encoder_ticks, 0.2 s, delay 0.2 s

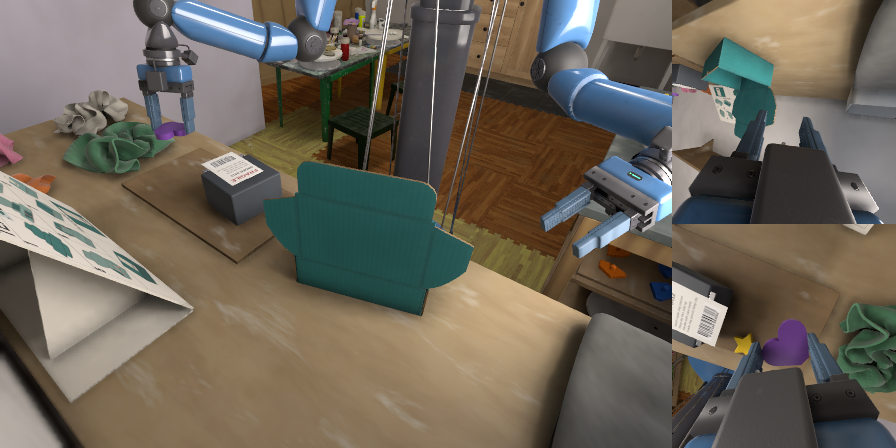R joints 45 10 104 11 -105 -53, 429 -494 912, 21 4 -98, 19 -98 1, 64. L joints 29 8 91 59 -86 102, 572 263 939, 55 -67 -50, 78 63 0, 48. Torso joints 731. Base. Camera 1056 84 1286, -73 -24 -64, -32 95 1
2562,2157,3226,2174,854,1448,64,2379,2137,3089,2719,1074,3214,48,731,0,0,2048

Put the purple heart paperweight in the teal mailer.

2381,2117,3308,2148,863,1669,59,2379,2137,3090,2719,1073,3215,48,731,0,0,2048
